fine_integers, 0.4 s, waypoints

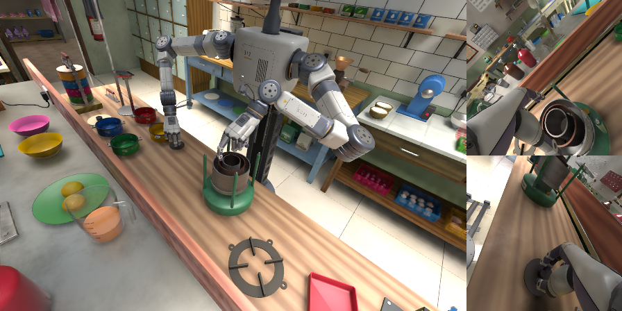R 395 -246 26, 0 0 -100, 58 81 0, 14, tips 15 31 125, 24 60 126, 6 61 126, -10 40 66, -21 39 60. L 475 162 245, 0 1 -100, -96 26 0, 96, tips 15 12 123, 24 -104 125, 6 -106 125, -10 -41 63, -22 -40 56. Base. Camera 948 474 688, -65 -42 -64, -60 79 9
39487,-24609,2624,9558,29918,-1,1437,1543,3087,12507,2378,5952,12590,624,6096,12580,-1002,4025,6590,-2096,3861,5973,47505,16232,24466,-19045,24946,98,9600,1482,1223,12274,2385,-10386,12495,584,-10583,12529,-973,-4141,6261,-2194,-3974,5592,0,0,0

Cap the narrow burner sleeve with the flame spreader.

39469,-24628,2360,9557,29926,24,0,1535,3692,12411,2404,5503,12508,620,6213,12449,-1009,4035,6542,-2062,3855,5974,47615,16223,26225,-19056,24965,135,9600,1492,1164,12278,2393,-10587,12479,581,-10563,12532,-973,-4141,6461,-2179,-3963,5928,1,9,1
